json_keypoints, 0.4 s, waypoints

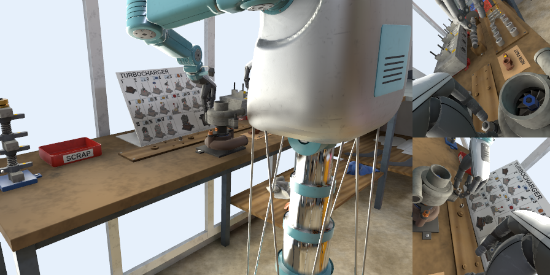R 398 -215 202, 0 0 -100, 70 72 0, 17, tips 15 25 124, 16 69 126, 6 44 74. L 445 -7 143, 0 0 -100, -32 95 0, 10, tips 16 -29 124, 15 -65 125, 6 -43 74. Base. Camera -438 827 406, 70 -65 -30, -68 -73 0
{"right": {"points": [397.5, -215.0, 322.2, 385.0, -228.5, 202.2, 410.6, -202.2, 202.2], "thumb": [14.8, 24.6, 124.5], "index": [15.7, 69.3, 125.6], "middle": [6.1, 43.5, 74.3]}, "left": {"points": [445.1, -7.2, 263.1, 440.4, 7.4, 143.2, 449.8, -20.6, 143.1], "thumb": [15.6, -29.4, 123.8], "index": [15.2, -64.8, 125.5], "middle": [6.2, -43.2, 73.9]}, "base": [0.0, 0.0, 0.000]}

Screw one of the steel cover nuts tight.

{"right": {"points": [397.5, -214.8, 322.2, 384.9, -228.3, 202.2, 410.6, -201.9, 202.2], "thumb": [14.6, 24.4, 124.5], "index": [15.7, 69.0, 125.6], "middle": [6.1, 43.6, 74.5]}, "left": {"points": [445.8, -7.4, 262.5, 441.0, 3.4, 142.6, 450.4, -16.9, 142.5], "thumb": [15.4, -34.2, 124.5], "index": [16.3, -57.6, 125.6], "middle": [5.8, -43.5, 73.4]}}
